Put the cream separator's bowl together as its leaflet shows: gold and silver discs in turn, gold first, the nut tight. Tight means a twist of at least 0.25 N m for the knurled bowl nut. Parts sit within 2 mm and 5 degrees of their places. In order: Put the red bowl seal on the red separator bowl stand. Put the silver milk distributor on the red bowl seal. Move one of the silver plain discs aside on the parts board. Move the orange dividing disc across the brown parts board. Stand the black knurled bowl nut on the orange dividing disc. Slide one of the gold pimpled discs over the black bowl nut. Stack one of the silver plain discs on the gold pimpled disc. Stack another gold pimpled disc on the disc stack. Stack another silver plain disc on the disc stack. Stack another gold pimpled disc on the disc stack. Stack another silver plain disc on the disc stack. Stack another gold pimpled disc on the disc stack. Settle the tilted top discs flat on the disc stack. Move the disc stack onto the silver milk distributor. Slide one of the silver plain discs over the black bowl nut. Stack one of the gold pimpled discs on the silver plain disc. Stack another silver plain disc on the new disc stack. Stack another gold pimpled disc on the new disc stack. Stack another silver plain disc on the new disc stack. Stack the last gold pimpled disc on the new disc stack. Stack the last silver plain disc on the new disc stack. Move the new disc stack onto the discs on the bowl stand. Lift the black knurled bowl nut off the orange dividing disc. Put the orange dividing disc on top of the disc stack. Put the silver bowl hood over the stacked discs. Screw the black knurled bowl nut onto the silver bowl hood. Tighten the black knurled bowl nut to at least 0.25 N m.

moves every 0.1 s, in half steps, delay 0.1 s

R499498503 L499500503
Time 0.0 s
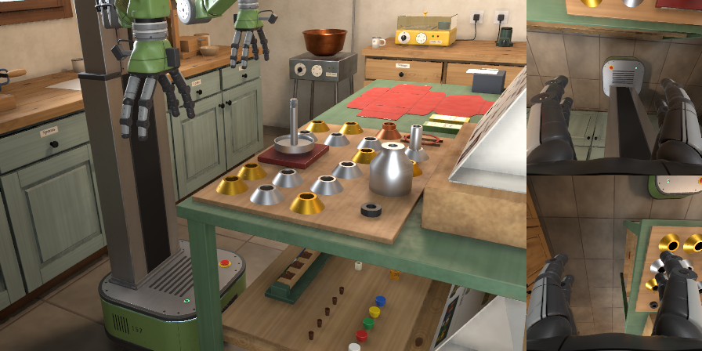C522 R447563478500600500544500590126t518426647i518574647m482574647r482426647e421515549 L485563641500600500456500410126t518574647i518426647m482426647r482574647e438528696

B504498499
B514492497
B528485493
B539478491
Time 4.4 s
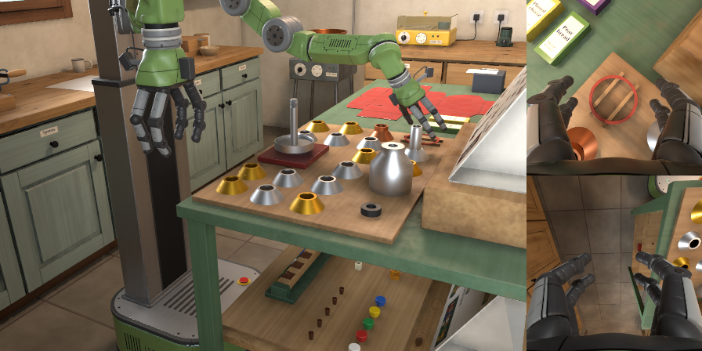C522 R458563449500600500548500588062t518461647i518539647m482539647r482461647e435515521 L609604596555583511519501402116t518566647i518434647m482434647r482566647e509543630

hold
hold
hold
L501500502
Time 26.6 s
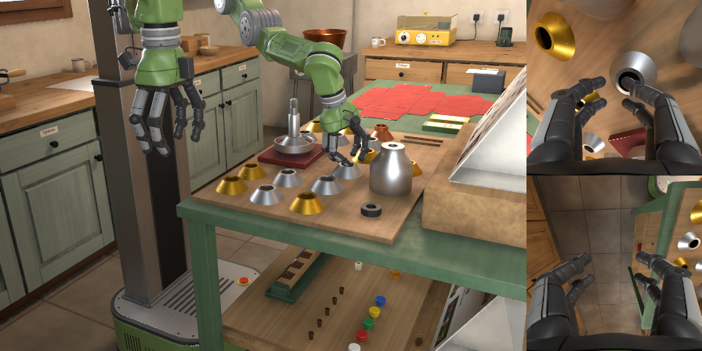C522 R458563449500600500548500588062t518461647i518539647m482539647r482461647e435515521 L548610547529595512411531466020t518516647i518481646m482482646r482520646e493536607

L499504503t500495500i500504500m500505500r500496500
Lt500495500i500504500m500505500r500496500
Lt500495500i500504500m500505500r500496500
Lt500495500i500504500m500505500r500496500
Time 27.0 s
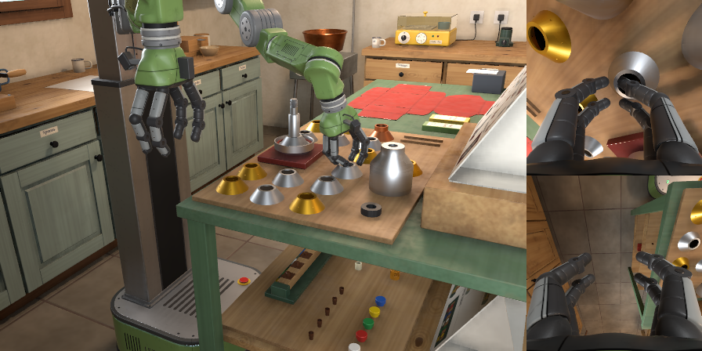C522 R458563449500600500548500588062t518461647i518539647m482539647r482461647e435515521 L548612547529595511411531466009t518510647i518485646m482487647r482515646e494536607

L499496503t500495500i500504500m500505500r500496500
L503476505t500500499i500499500m500505500r500496500
L515456512t500501500m500505500r500496500
L549456533501500497500m500503500r500496500
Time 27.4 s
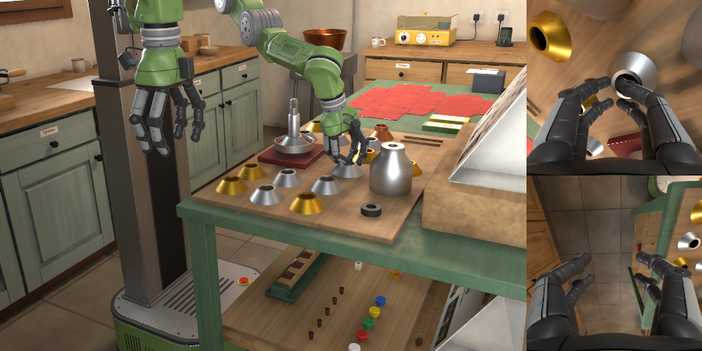C522 R458563449500600500548500588062t518461647i518539647m482539647r482461647e435515521 L548610547529595511411531466003t518506647i518487647m482493647r482511646e494536607

L584474556501500494500r500495500
L607488570503500493500r500495500
L614496573505500492500t500495498i500506498m500507497r500494497
L614498573504500491500t500490495i500513495m500514493r500489494
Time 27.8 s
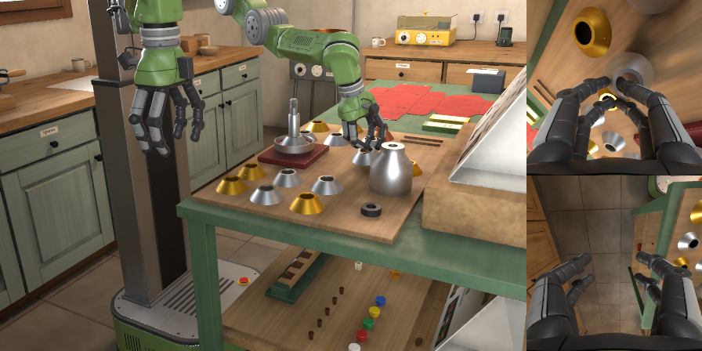C522 R458563449500600500548500588062t518461647i518539647m482539647r482461647e435515521 L563604556532594512412534466006t518508647i518486647m482494647r482508647e499535611

L609500569502500492500t500488494i500517493m500519490r500485491
L592510561502500492500m500517491
L570522548t500490495m500517491r500485492
L540532530
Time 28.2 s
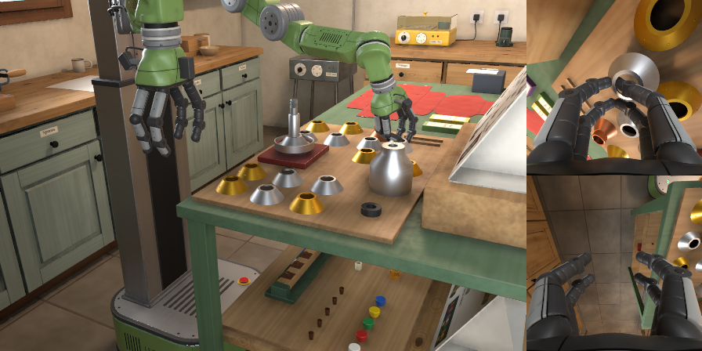C522 R458563449500600500548500588062t518461647i518539647m482539647r482461647e434515521 L586605569536592514414539467000t518505646i518490645m482496646r482507646e509533615

L515532512501500497500
L499522503
hold
hold
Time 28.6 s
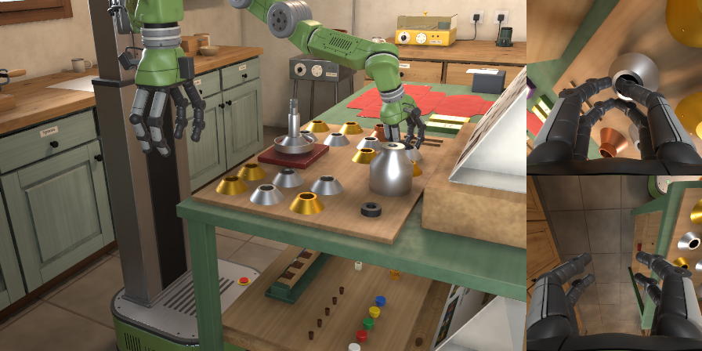C522 R458563449500600500548500588062t518461647i518539647m482539647r482461647e434515521 L591611573537592515415540467000t518505646i518490645m482496646r482507646e513531614

hold
hold
L499498503t500492497i500510496m500513494r500488495
Lt500497499i500503499m500504498r500496498
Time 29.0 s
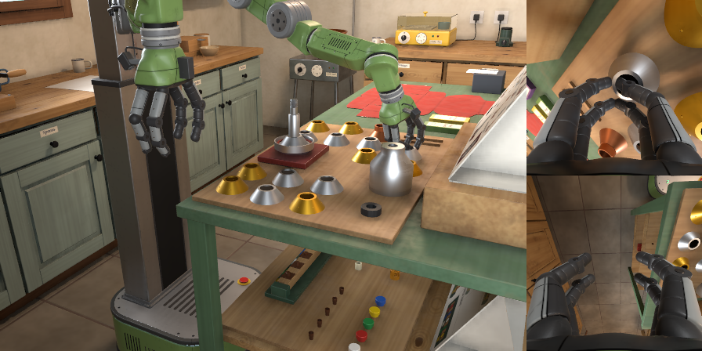C522 R458563449500600500548500588062t518461647i518539647m482539647r482461647e434515521 L591611573538591515415541467000t518505646i518490645m482496646r482507646e513531614

Lt500501500i500499500m500499500r500501500
Lt500501500i500499500m500499500r500501500
Lt500502500i500498500m500498500r500502500
Lt500502500i500498500m500498500r500502500
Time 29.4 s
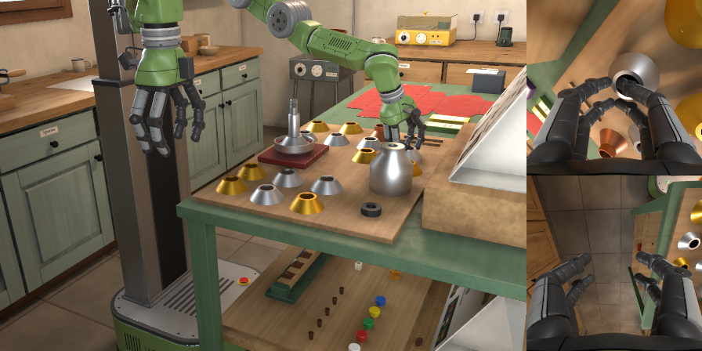C522 R458563449500600500548500588062t518461647i518539647m482539647r482461647e434515521 L591611573538591515415541467003t518507647i518488646m482494647r482509646e513531614

Lt500507499i500494500m500493500r500505500
L498496504t500514500i500488501m500486500r500511500
Lt500516499i500490501m500487500
L498492504t500514500i500494501
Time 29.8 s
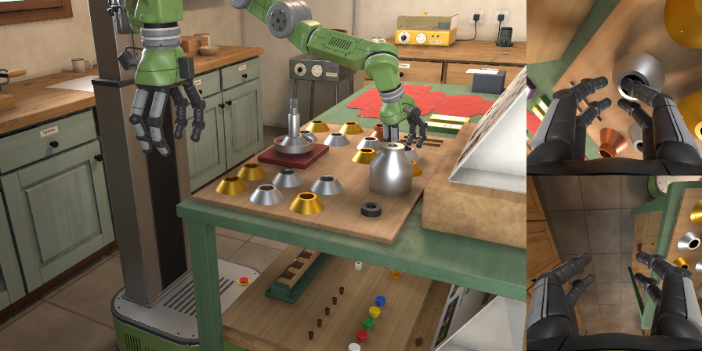C522 R458563449500600500548500588062t518461647i518539647m482539647r482461647e434515521 L591611573538591515415540467020t518517646i518480646m482486647r482516646e513531614

L498478504i500499500
L498462504t500502500i500502500
L499452503t500496501
L499456503t500494501
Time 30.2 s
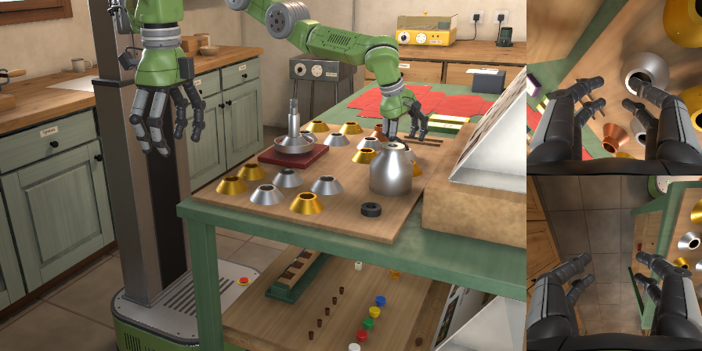C522 R458563449500600500548500588062t518461647i518539647m482539647r482461647e434515521 L591606573538591515415541467033t518527646i518478647m482479647r482520646e512532615

L499470503
L499488503500500500500
hold
hold
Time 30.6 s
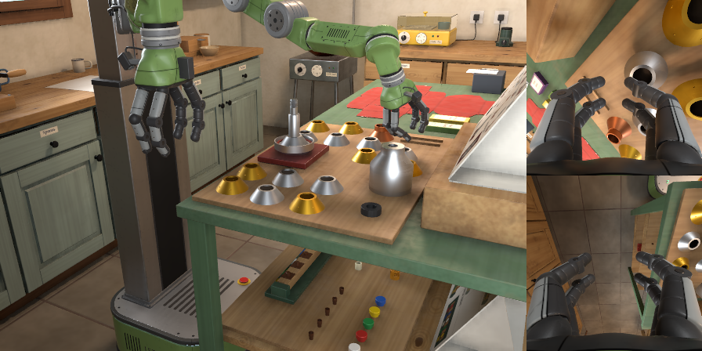C522 R458563449500600500548500588062t518461647i518539647m482539647r482461647e435515521 L591601573538591514415540467026t518521647i518479647m482479647r482521646e511531616

L498496523491486494500t500502500i500497500m500497500r500503500
L495494545481468488500t500508500i500492500m500492500r500508500
L493492572468448482500t500513500i500487500m500486500r500514500
L493488591457432477500t500513500i500486500m500486500r500514500
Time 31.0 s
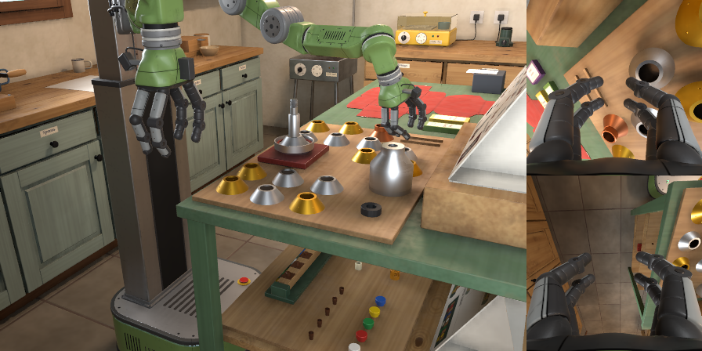C522 R458563449500600500548500588062t518461647i518539647m482539647r482461647e435515521 L591600578541591512423541452035t518526647i518475647m482475647r482525646e508535620

L492488604452424476500
L493488606447420476500i500495500
L493488603446422477500
L495492598447428479500
